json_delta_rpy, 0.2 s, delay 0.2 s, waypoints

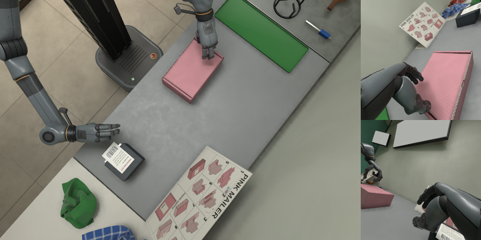R 494 -401 124, 44 63 -64, 67 25 70, 32, tips 16 22 124, 26 71 125, 6 71 124, -13 40 66. L 559 83 139, 0 0 -100, -88 48 0, 55, tips 17 -13 124, 27 -84 125, 6 -86 124, -13 -41 65. Base. Camera 755 -300 1011, -8 11 -99, 77 64 1

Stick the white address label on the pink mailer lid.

{"right": {"position": {"x": -42.6, "y": -81.4, "z": -10.0}, "rotation": {"roll": 10.5, "pitch": 0.7, "yaw": -7.2}, "grip": 0.38, "thumb": {"thumb_x": 0.0, "thumb_y": -1.1, "thumb_z": 0.0}, "index": {"index_x": 0.0, "index_y": 1.5, "index_z": 0.0}, "middle": {"middle_x": 0.0, "middle_y": 1.5, "middle_z": 0.0}, "ring": {"ring_x": -0.2, "ring_y": 0.2, "ring_z": -0.6}}, "left": {"position": {"x": 14.0, "y": 14.4, "z": 4.0}, "rotation": {"roll": -0.2, "pitch": -0.7, "yaw": -15.4}, "grip": 0.43, "thumb": {"thumb_x": 0.0, "thumb_y": -6.2, "thumb_z": -0.5}, "index": {"index_x": -0.2, "index_y": 6.8, "index_z": 0.0}, "middle": {"middle_x": 0.0, "middle_y": 7.3, "middle_z": 0.0}, "ring": {"ring_x": 0.0, "ring_y": -0.1, "ring_z": -0.1}}, "base": {"forward": -0.3, "left": 0.0, "turn_left": 0.0}}
